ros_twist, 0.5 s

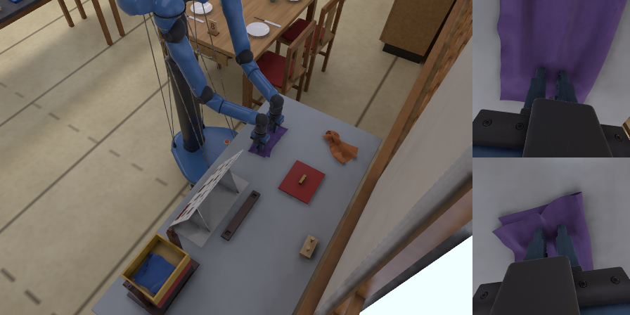R 505 -131 14, 1 0 -100, -100 1 -1, 18. L 504 27 14, 0 0 -100, -100 1 0, 18. Base. Camera 1024 -1156 1531, -32 48 -82, 84 55 0

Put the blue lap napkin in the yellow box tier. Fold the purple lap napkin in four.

right_twist: {linear: {x: -0.010, y: 0.000, z: 0.000}, angular: {x: 0.00, y: -0.01, z: 0.00}}
right_gripper: {position: 0.026}
left_twist: {linear: {x: -0.011, y: 0.000, z: 0.000}, angular: {x: 0.00, y: 0.00, z: 0.00}}
left_gripper: {position: 0.026}
cmd_vel: {linear: {x: 0.000, y: 0.000}, angular: {z: 0.000}}
